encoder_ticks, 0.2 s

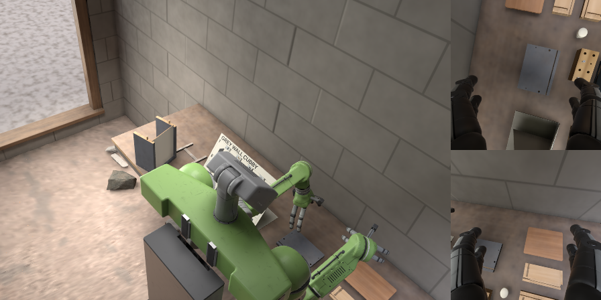R joints 10 -33 95 63 44 -98 103, 597 -225 1078, 70 13 -71, 18 -98 0, 126, tips 18 -81 143, 18 81 143, -18 81 143, -18 -80 143. L joints -11 6 72 36 61 -131 72, 589 42 989, 13 -27 -96, -98 -18 -8, 126, tips 18 85 139, 18 -85 140, -18 -85 140, -18 85 140. Torso joints 715. Base. Camera -475 -466 2340, 53 52 -67, 75 -66 8
2161,1668,3130,2763,2551,935,3220,126,18,-81,143,18,81,143,-18,81,143,-18,-80,143,1927,2119,2871,2458,2748,562,2869,126,18,85,139,18,-85,140,-18,-85,140,-18,85,140,715,0,0,2048

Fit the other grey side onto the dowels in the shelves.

2161,1668,3130,2763,2553,935,3219,126,18,-80,143,18,81,143,-18,81,143,-18,-80,143,1833,2162,2766,2442,2627,619,2834,126,18,85,139,18,-85,140,-18,-85,139,-18,85,140,715,0,0,2048
